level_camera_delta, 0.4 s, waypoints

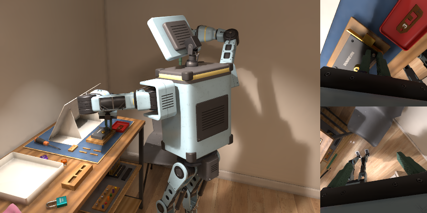R 209 469 1891, 0 100 0, 79 0 62, 110. L -307 812 1486, -1 100 1, 99 1 10, 16. Base. Camera 1728, 1 40 92, 100 -3 0

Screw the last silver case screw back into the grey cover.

R500500500500500500500 L499500498500460500500 B500500500
